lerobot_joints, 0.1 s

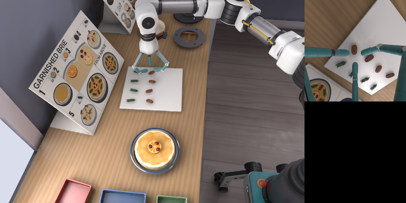R joints 105 61 -81 76 -92 98 95, 649 -403 21, 0 1 -100, -17 99 1, 32, tips 0 -22 168, 19 11 168, -19 11 167. Torso joints 160. Camera 548 341 841, 8 -58 -81, -100 -8 -5
{"j1.pos": 105.2, "j2.pos": 60.9, "j3.pos": -81.5, "j4.pos": 76.0, "j5.pos": -92.1, "j6.pos": 98.1, "j7.pos": 95.1, "grip.pos": 18, "thumb_x.pos": 0.0, "thumb_y.pos": -22.4, "thumb_z.pos": 167.7, "index_x.pos": 19.2, "index_y.pos": 11.3, "index_z.pos": 167.7, "middle_x.pos": -19.5, "middle_y.pos": 11.1, "middle_z.pos": 167.4, "t1.pos": 159.7}

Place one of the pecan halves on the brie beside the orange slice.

{"j1.pos": 105.1, "j2.pos": 61.0, "j3.pos": -81.6, "j4.pos": 75.9, "j5.pos": -92.5, "j6.pos": 97.8, "j7.pos": 95.0, "grip.pos": 18, "thumb_x.pos": 0.0, "thumb_y.pos": -22.4, "thumb_z.pos": 167.7, "index_x.pos": 19.2, "index_y.pos": 10.8, "index_z.pos": 167.6, "middle_x.pos": -19.1, "middle_y.pos": 11.6, "middle_z.pos": 167.3, "t1.pos": 159.8}
